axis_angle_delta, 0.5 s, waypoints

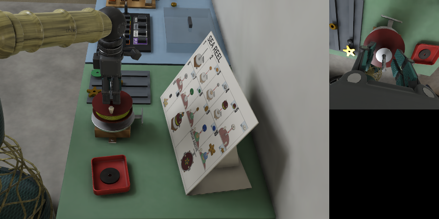R 593 80 142, -1 -1 -100, 27 -96 0, 52. Camera 926 -758 881, -15 73 -67, 97 25 6

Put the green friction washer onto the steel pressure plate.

position: 0.0 0.1 3.0
